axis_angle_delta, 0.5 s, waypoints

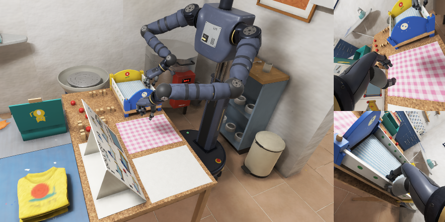R 376 -192 88, 3 -19 -98, 97 -23 8, 6, tips 15 34 125, 26 54 126, 6 56 126, -10 37 59, -21 38 54. L 610 139 154, 0 0 -100, -20 98 0, 36, tips 15 -21 124, 23 -72 126, 6 -72 125, -10 -40 66, -22 -39 60. Base. Camera 1133 907 859, -52 -62 -58, -81 58 11

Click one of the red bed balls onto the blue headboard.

right position: 1.5 0.3 6.1; rotation: 0.63 0.26 0.73 1.3; gripper: 3.5; thumb: 0.0 -1.3 0.0; index: -0.1 1.8 -0.1; middle: 0.0 1.5 0.0; ring: 0.0 0.1 0.3; little: 0.0 0.1 0.3
left position: 0.0 0.0 0.0; gripper: 3.6; thumb: 0.0 0.1 0.0; index: 0.0 0.0 0.0; ring: 0.0 0.0 -0.1; little: 0.1 0.0 -0.1
base: 0.0 0.0 0.0
